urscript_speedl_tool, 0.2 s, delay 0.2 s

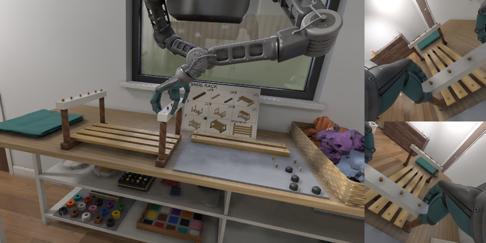R -2 209 975, -2 100 2, -98 -2 21, 31, tips 15 23 125, 21 68 126, 3 69 124, -12 69 122. L -45 209 769, -1 100 2, 98 1 -21, 31, tips 15 -23 124, 20 -69 125, 4 -70 125, -13 -70 121. Base. Camera 426, 2 31 95, 100 -8 0

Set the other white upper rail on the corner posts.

speedl(in_tool([-0.003, 0.001, 0.023, 0.00, 0.00, 0.00]), a=5) # right
rq_move(213) # right
set_thumb([0.000, 0.000, 0.000]) # right
set_index([0.000, 0.000, 0.000]) # right
set_middle([0.000, 0.000, 0.000]) # right
set_ring([0.000, 0.000, 0.000]) # right
speedl(in_tool([0.000, 0.001, 0.019, 0.00, 0.00, 0.00]), a=5) # left
rq_move(213) # left
set_thumb([-0.006, 0.005, 0.000]) # left
set_index([0.001, 0.006, -0.004]) # left
set_middle([0.000, 0.000, 0.000]) # left
set_ring([0.000, 0.000, 0.000]) # left
set_base([0.000, 0.000, 0.00])
